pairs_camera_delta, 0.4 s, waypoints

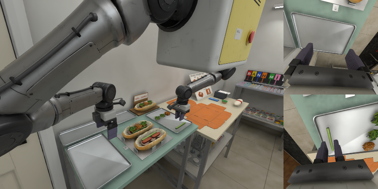R 246 148 863, -5 93 36, -67 -29 69, 20. L -154 151 575, -3 93 36, 67 29 -69, 94. Camera 514, 4 -93 -35

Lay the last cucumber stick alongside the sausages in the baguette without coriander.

R: position x=+20 y=+1 z=+15 | L: position x=+0 y=+0 z=+0 rotation rx=-0.1 ry=-0.1 rz=+0.1
